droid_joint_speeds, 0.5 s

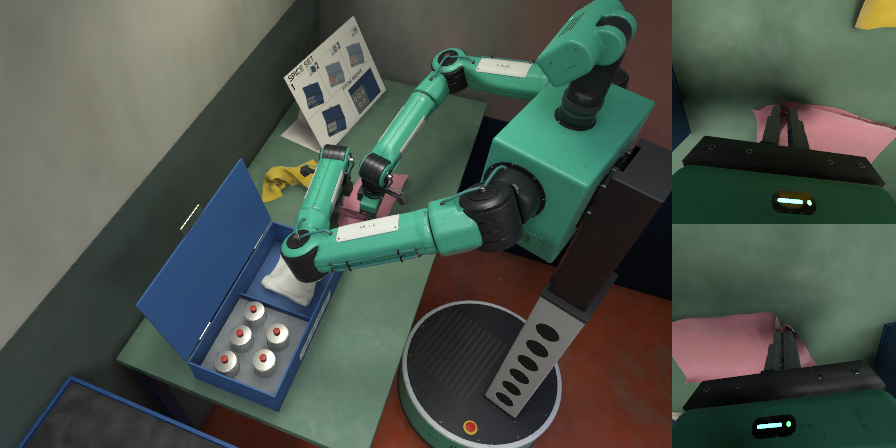R joints 77 -1 -108 90 -106 75 -104, 451 124 899, 2 -3 -100, -34 94 -4, 2. L joints 61 37 -83 98 -113 81 80, 557 159 897, -1 -4 -100, 34 -94 3, 11. Torso joints 762. Base. Camera -140 946 2135, 42 -46 -78, -75 -66 -1

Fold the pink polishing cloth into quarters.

[-0.07, -0.10, -0.05, -0.13, -0.04, -0.02, 0.01, 1.00, -0.08, 0.06, -0.02, -0.01, -0.05, -0.11, -0.06, 0.94, 0.000, 0.000, 0.000, 0.000]
